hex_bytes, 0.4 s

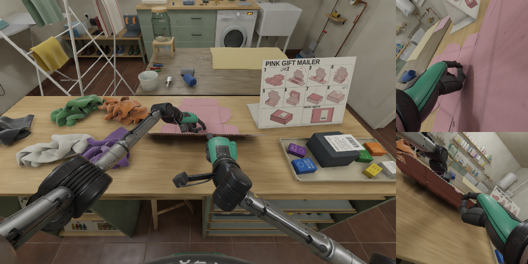R 49 443 309, 0 92 40, 1 -40 92, 0, tips 33 78 94, 29 110 121, 6 40 64, -10 37 59, -22 37 55. L -26 564 514, 5 100 3, -77 6 -63, 0, tips 33 -78 94, 29 -110 122, 6 -40 64, -10 -37 59, -22 -38 54. Base. Head 0 46. Camera 571, 0 73 68, 100 0 0

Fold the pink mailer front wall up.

8006D289881A7FF7FEFFF80080080080E80680B800800800800800800800800800800800800800800800FFF8008008008027EB7FF800800800800800800800800800800800800800800
